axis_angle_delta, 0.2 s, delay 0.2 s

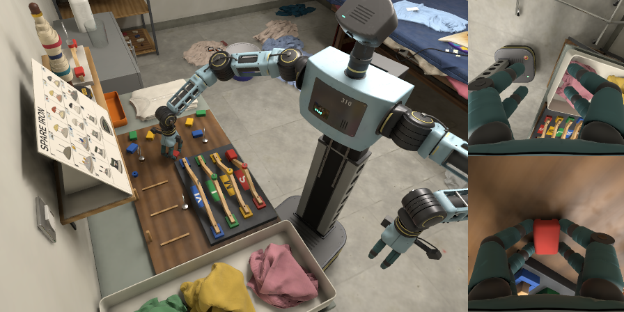R 470 -514 36, 0 0 -100, -90 -43 0, 28, tips 18 -21 131, 19 23 131, -19 22 131, -19 -22 131. L 359 379 292, 0 0 -100, 100 0 0, 54, tips 18 35 131, 19 -35 131, -19 -34 131, -19 35 131. Base. Camera 922 362 1091, -46 -48 -75, -74 68 2

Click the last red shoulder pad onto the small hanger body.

right position: -0.3 1.1 4.5; rotation: 0.00 0.07 -1.00 1.1; gripper: 1.2; thumb: 0.0 2.6 -1.3; index: 0.0 -4.0 -2.2; middle: 0.0 -3.8 -2.2; ring: 0.0 3.8 -2.1
left position: 0.0 0.0 0.0; gripper: 5.4; index: 0.0 -0.1 0.0; middle: 0.0 0.0 0.0; ring: 0.0 0.0 -0.1
base: 0.0 0.0 0.0
